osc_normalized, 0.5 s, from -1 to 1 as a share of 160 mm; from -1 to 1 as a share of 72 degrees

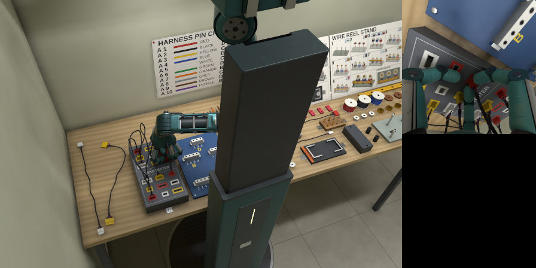R 203 179 822, -12 1 -99, -99 0 12, 23, tips 0 -25 133, 15 9 132, -14 8 131. Base. Camera -630 386 1924, 61 -26 -75, -38 -93 2

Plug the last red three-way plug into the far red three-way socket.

[0.000, 0.000, 0.000, 0.000, 0.000, 0.000, 0.75, 0.000, 0.011, 0.014, 0.027, 0.015, 0.036, -0.028, 0.016, 0.037, 0.000, 0.000, 0.000]
